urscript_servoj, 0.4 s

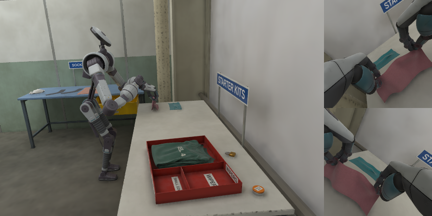R joints 40 40 -44 132 9 -79 49, 585 -93 919, 21 3 -98, 96 16 22, 0, tips 21 58 149, 31 69 153, 6 70 153. L joints 37 38 -42 132 7 -81 48, 574 93 906, 19 -3 -98, -97 13 -19, 0, tips 23 -53 150, 30 -71 154, 6 -66 152. Torso joints 510. Base. Camera 641 -2421 1539, 1 96 -29, 100 -2 -4
servoj([0.6991, 0.6956, -0.7616, 2.3038, 0.1591, -1.3812, 0.8521]) # right
rq_move(255) # right
set_thumb([0.021, 0.058, 0.149]) # right
set_index([0.031, 0.069, 0.153]) # right
set_middle([0.006, 0.070, 0.153]) # right
servoj([0.6422, 0.6579, -0.7250, 2.3050, 0.1305, -1.4126, 0.8380]) # left
rq_move(255) # left
set_thumb([0.023, -0.053, 0.150]) # left
set_index([0.030, -0.071, 0.154]) # left
set_middle([0.006, -0.066, 0.152]) # left
set_torso([0.510])
set_base([0.000, 0.000, 0.0000])

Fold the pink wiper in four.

servoj([0.7202, 0.6819, -0.7520, 2.2969, 0.1258, -1.3532, 0.8468]) # right
set_thumb([0.025, 0.072, 0.143]) # right
set_index([0.030, 0.055, 0.147]) # right
set_middle([0.007, 0.066, 0.151]) # right
servoj([0.6575, 0.6690, -0.7028, 2.3101, 0.1035, -1.3551, 0.8357]) # left
set_thumb([0.025, -0.072, 0.142]) # left
set_index([0.029, -0.053, 0.147]) # left
set_middle([0.006, -0.063, 0.150]) # left
set_base([0.000, 0.000, 0.0001])
